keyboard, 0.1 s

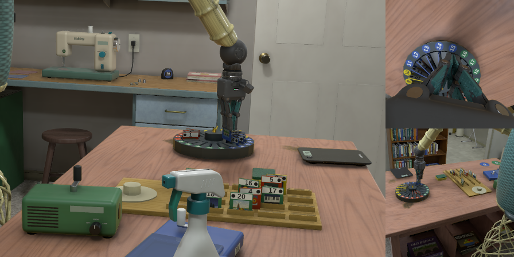R 137 399 1931, 1 100 0, -89 0 -46, 2. Base. Camera 1271, 1 21 98, 100 -4 0

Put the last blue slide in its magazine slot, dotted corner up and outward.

> a1 f3 x2
